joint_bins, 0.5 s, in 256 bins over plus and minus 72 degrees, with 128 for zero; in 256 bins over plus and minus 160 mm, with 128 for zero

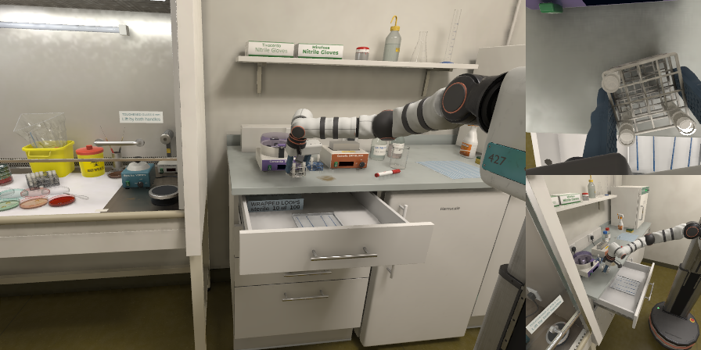R joints 5 68 64 52 -73 54, 329 -663 946, 9 -33 -94, -97 -25 0, 57. Torso joints 836. Camera 590 399 1303, -14 -93 -33, -99 14 3

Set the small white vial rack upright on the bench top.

130 126 126 126 129 126 135 128
